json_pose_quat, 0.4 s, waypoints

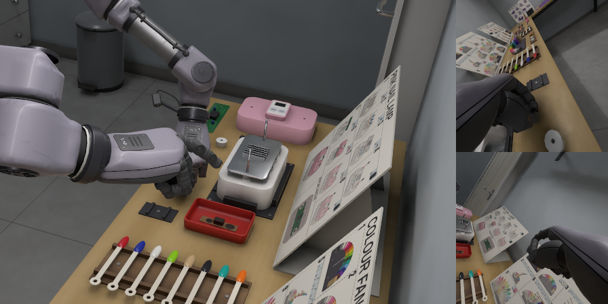R 329 -200 293, 35 33 -88, 64 60 48, 0, tips 32 78 95, 26 110 122, 5 41 64, -11 37 59, -27 36 54. L 197 179 15, 0 0 -100, -27 96 0, 6, tips 15 -38 123, 22 -59 124, 5 -58 124, -12 -43 56, -28 -40 51. Base. Camera 540 -801 759, -21 82 -53, 95 30 10
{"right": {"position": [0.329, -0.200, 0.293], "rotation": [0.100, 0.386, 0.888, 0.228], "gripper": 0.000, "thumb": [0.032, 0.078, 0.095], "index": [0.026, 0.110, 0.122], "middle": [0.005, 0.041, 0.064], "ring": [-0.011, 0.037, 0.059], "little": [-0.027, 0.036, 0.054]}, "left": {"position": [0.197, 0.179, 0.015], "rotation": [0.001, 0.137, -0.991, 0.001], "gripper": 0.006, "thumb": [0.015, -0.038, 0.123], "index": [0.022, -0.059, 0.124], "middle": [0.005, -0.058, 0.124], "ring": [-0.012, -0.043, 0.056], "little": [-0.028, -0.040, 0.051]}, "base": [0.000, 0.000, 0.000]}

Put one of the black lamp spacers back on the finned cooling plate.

{"right": {"thumb": [0.032, 0.079, 0.095], "index": [0.027, 0.110, 0.122], "ring": [-0.011, 0.037, 0.058]}, "left": {"position": [0.197, 0.179, 0.016], "gripper": 0.008, "thumb": [0.015, -0.037, 0.123], "index": [0.022, -0.060, 0.124], "middle": [0.005, -0.059, 0.124], "ring": [-0.012, -0.042, 0.056], "little": [-0.027, -0.040, 0.051]}}
